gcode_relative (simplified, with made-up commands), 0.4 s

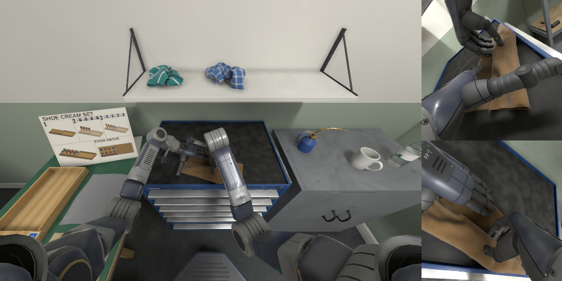R 476 -13 988, -32 9 -94, 91 -25 -34, 20, tips 15 27 125, 21 62 126, 4 63 125, -13 58 122, -27 58 109. L 542 95 937, 1 -11 -99, -9 99 -11, 96, tips 122 -2 33, 27 -142 99, 5 -155 100, -18 -143 99, -40 -123 85. Base. Head 0 46. Camera 115 1 1549, 70 0 -72, 0 -100 0

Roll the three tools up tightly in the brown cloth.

T1 G91 G1 X1.9 Y-0.7 Z1.7 A3.3 B11.5 C0.2 S16.5
